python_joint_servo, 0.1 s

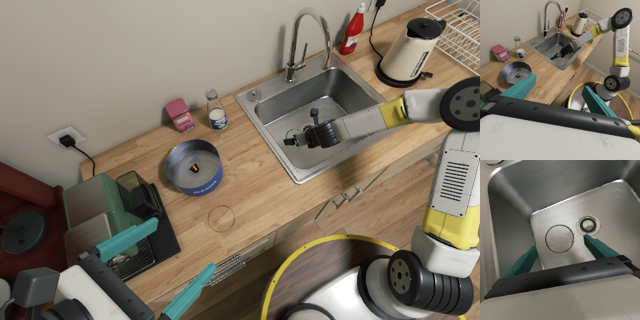R joints 38 41 38 119 67 -30 96, 660 -239 868, 53 -8 -84, -15 -99 0, 110. L joints -18 -23 -43 93 25 97 97, 352 271 1369, 33 -68 -66, -89 -45 2, 110. Camera 243 182 1759, 44 -15 -88, -47 -88 -8
right.servo_j([0.669, 0.722, 0.664, 2.077, 1.176, -0.521, 1.678])
right.gripper.move(0.110)
left.servo_j([-0.317, -0.393, -0.747, 1.630, 0.444, 1.693, 1.691])
left.gripper.move(0.110)

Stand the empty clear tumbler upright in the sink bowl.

right.servo_j([0.696, 0.568, 0.703, 2.142, 1.366, -0.476, 1.558])
left.servo_j([-0.318, -0.393, -0.747, 1.630, 0.445, 1.692, 1.691])
